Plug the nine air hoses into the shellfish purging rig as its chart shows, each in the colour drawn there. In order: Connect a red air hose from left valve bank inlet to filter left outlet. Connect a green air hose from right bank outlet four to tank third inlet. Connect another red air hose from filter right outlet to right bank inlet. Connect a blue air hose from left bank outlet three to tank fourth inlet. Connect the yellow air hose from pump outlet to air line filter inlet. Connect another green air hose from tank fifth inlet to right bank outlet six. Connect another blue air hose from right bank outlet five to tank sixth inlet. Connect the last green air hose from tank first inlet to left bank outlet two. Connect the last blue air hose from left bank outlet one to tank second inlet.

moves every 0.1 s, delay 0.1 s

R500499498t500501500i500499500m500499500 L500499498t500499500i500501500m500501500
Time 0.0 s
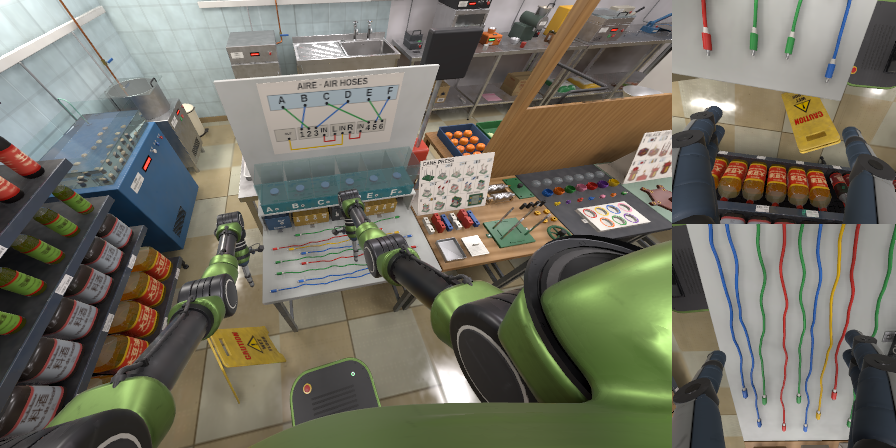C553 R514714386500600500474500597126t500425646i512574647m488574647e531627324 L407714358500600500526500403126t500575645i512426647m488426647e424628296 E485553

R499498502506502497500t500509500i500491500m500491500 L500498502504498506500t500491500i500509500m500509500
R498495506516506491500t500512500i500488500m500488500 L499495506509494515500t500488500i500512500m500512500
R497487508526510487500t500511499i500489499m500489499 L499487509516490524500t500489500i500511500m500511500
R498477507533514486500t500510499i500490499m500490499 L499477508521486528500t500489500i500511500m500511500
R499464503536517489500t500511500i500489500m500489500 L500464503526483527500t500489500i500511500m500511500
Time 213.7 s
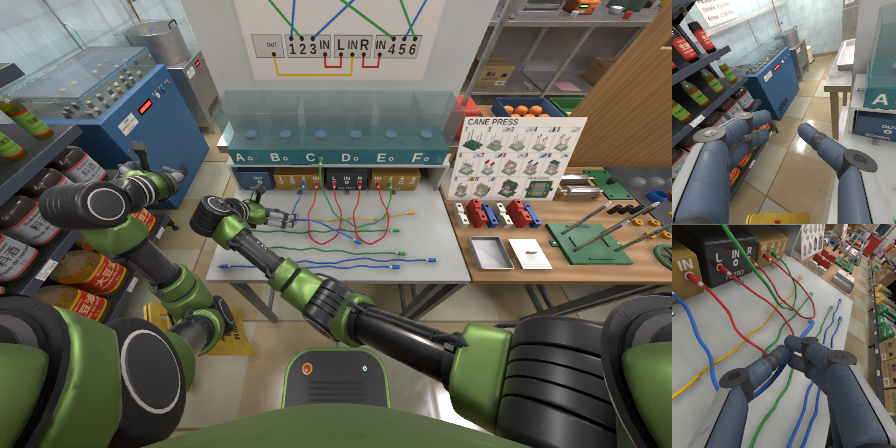C555 R462639358581554524551458425000t500498646i512509647m488510646e495624286 L385591360447535577583539540030t500524645i512477647m488477647e419644283 E500555

R483530496497494507500
R484530496497494507500
R487528497497495507500
R490525498498496507500
R494522498498498506500
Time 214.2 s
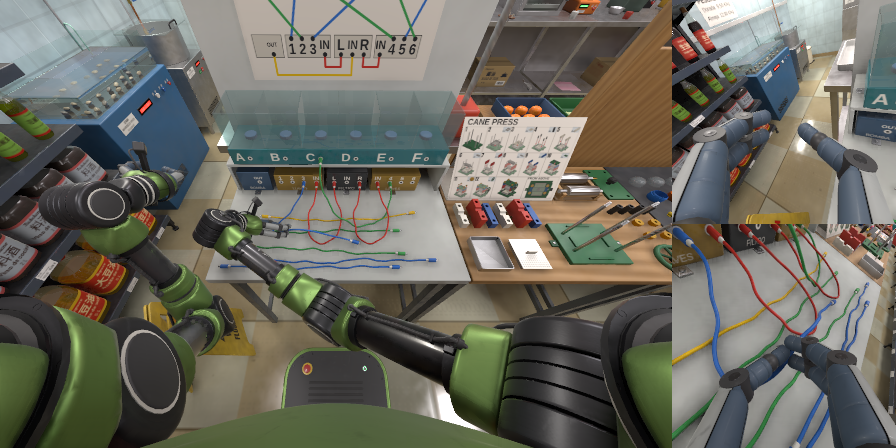C555 R454652358573562528561460431000t500498646i512509647m488510646e496626284 L385591360447535577583539540030t500524645i512477647m488477647e419644283 E500555

R496520498498498505500
R498518499498499505500
R498516499498499504500
R499510499
hold
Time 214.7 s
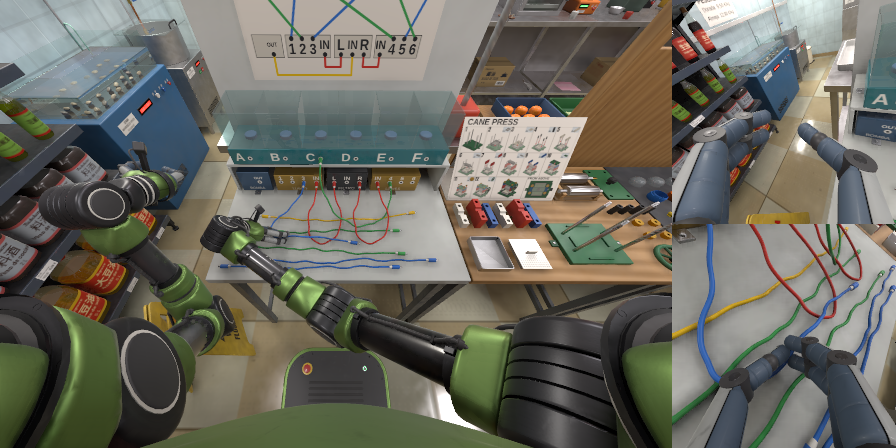C555 R451661357567568528565463434000t500498646i512509647m488510645e498628283 L385591360447535577583540540030t500524645i512477647m488477647e419644283 E500555

hold
hold
hold
hold
hold
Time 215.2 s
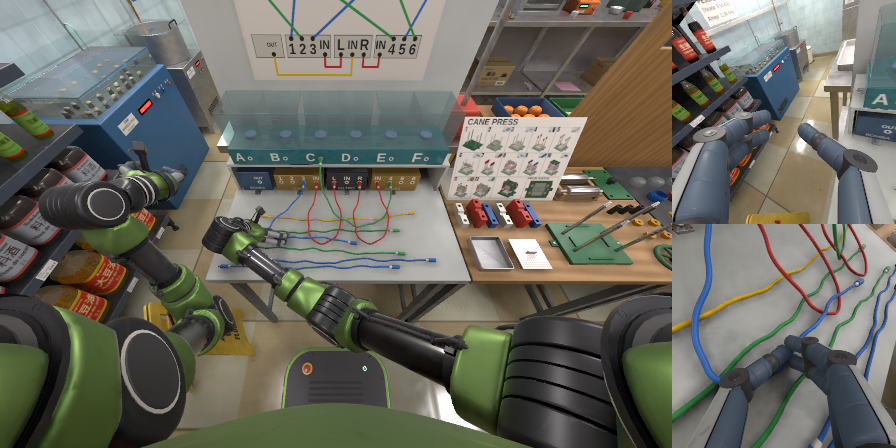C555 R451662357567569528566463434000t500498646i512509647m488510645e498628283 L385591360447535577583539540030t500524645i512477647m488477647e419644283 E500555

R502499499t500486499i500504500m500503502
Rt500474498i500513500m500513502
R502499498t500463496i500521499m500526501
R502499498t500471497i500517500m500526500
R502500497t500478499m500519499
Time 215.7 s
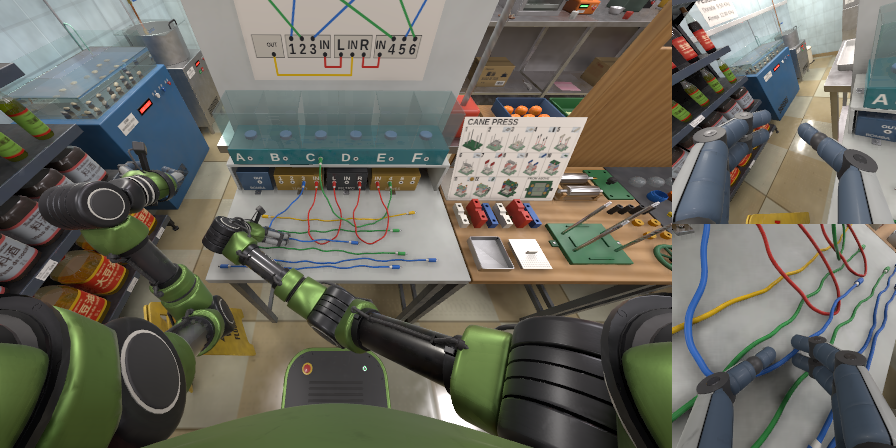C555 R451662357567569528566463434025t500478644i512520647m488520647e498628283 L385591360447535577583539540030t500524645i512477647m488477647e419644283 E500555

R503501498t500484500m500504500
R503501498t500487501i500502500m500496500
R502500498t500489502
R502495498t500492503
R502489498t500493504
